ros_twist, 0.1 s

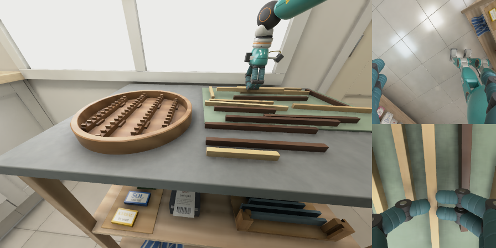R 341 -625 39, 0 0 -100, -63 78 0, 6, tips 0 -13 130, 12 10 130, -12 10 131. L 321 403 312, 0 -1 -100, 0 -100 1, 126, tips 0 75 145, 12 -74 147, -12 -74 147. Base. Head -46 33. Camera 170 -64 195, 59 -61 -54, -72 -70 0

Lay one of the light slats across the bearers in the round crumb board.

right_twist: {linear: {x: 0.082, y: 0.137, z: 0.168}, angular: {x: 0.00, y: 0.00, z: 0.00}}
right_gripper: {position: 0.000}
right_thumb: {thumb_x: 0.000, thumb_y: 0.000, thumb_z: 0.000}
right_index: {index_x: 0.000, index_y: 0.000, index_z: 0.000}
right_middle: {middle_x: 0.000, middle_y: 0.000, middle_z: 0.000}
left_twist: {linear: {x: 0.000, y: 0.000, z: 0.000}, angular: {x: 0.00, y: 0.00, z: 0.00}}
left_gripper: {position: 0.126}
left_thumb: {thumb_x: 0.000, thumb_y: 0.000, thumb_z: 0.000}
left_index: {index_x: 0.000, index_y: 0.000, index_z: 0.000}
left_middle: {middle_x: 0.000, middle_y: 0.000, middle_z: 0.000}
cmd_vel: {linear: {x: 0.000, y: 0.000}, angular: {z: 0.00}}
head: {pan: 0.00, tilt: 0.00}
